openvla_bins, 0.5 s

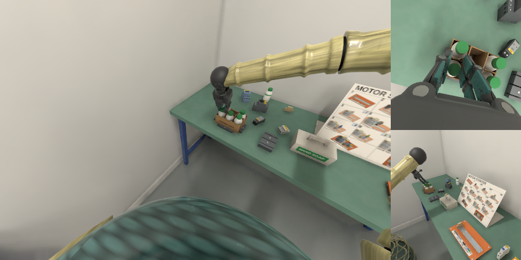R 160 -130 732, 25 34 91, 83 40 -38, 27. Base. Camera 557, 0 -68 -73

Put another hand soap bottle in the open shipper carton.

128 128 128 128 128 128 95 128 128 128
